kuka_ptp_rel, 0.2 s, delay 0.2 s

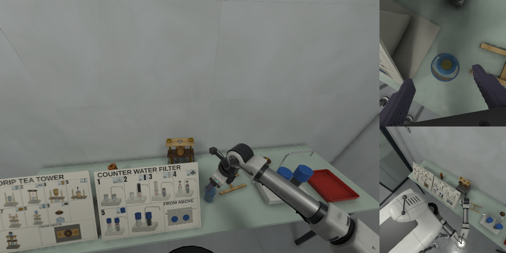R joints 94 88 -86 135 -85 77 -10, 588 -98 178, 19 24 -95, 77 -64 -1, 78. Torso joints 671. Base. Camera 258 2 700, 82 2 -57, 2 -100 0

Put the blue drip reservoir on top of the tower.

PTP_REL {A1 0.03, A2 -0.68, A3 -1.92, A4 -0.16, A5 -1.80, A6 -0.88, A7 -0.13}
